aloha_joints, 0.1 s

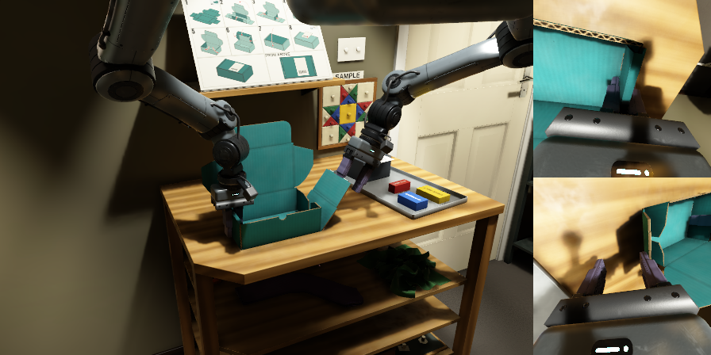R joints 31 48 -62 85 -54 -5 108, 409 -207 886, 1 49 -87, 2 87 49, 60. L joints 50 20 -93 69 -60 -30 132, 417 127 821, 1 4 -100, 2 100 4, 14. Torso joints 774. Base. Camera -427 384 1308, 86 -36 -37, -40 -92 -3
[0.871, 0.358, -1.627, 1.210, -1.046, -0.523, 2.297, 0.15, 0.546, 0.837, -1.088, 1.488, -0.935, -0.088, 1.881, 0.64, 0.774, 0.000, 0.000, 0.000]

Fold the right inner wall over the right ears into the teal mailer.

[0.863, 0.332, -1.639, 1.176, -1.046, -0.535, 2.301, 0.10, 0.567, 0.803, -1.090, 1.555, -0.975, -0.187, 1.968, 0.64, 0.773, 0.000, 0.000, 0.000]
